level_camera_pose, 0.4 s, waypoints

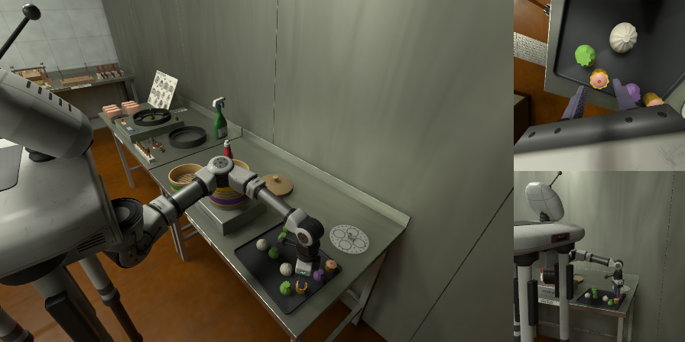R 150 796 537, -1 100 0, 29 0 96, 49. Base. Camera 872, 0 56 83, 100 1 0
R537699384499600500529500596049 B500500500

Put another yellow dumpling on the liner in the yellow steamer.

R537711384500600500529500596049
